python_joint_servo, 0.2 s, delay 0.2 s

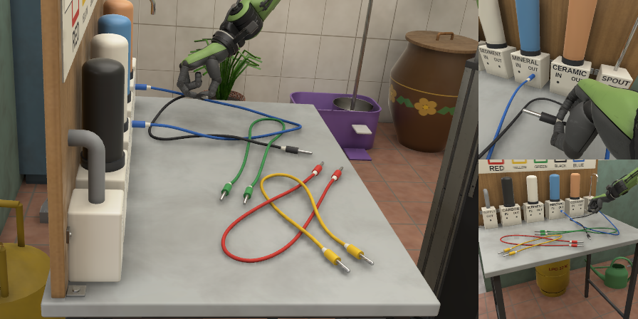R joints -41 77 89 -3 120, 407 -516 837, 32 35 -88, 81 -59 6, 0, tips 16 37 106, 19 53 108, 7 45 62, -10 43 55. Torso joints 720. Base. Camera 1357 443 1317, -69 -59 -41, -68 73 9
arm.servo_j([-0.713, 1.345, 1.554, -0.055, 2.098])
arm.gripper.move(0.000)
arm.move_thumb(0.016, 0.037, 0.106)
arm.move_index(0.019, 0.053, 0.108)
arm.move_middle(0.007, 0.045, 0.062)
arm.move_ring(-0.010, 0.043, 0.055)
torso.move(0.720)
base.move(0.000, 0.000, 0.000)

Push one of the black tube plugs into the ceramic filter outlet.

arm.servo_j([-0.492, 1.112, 1.714, -0.647, 2.053])
arm.move_thumb(0.018, 0.049, 0.100)
arm.move_index(0.021, 0.042, 0.102)
arm.move_middle(0.007, 0.045, 0.063)
arm.move_ring(-0.010, 0.043, 0.056)
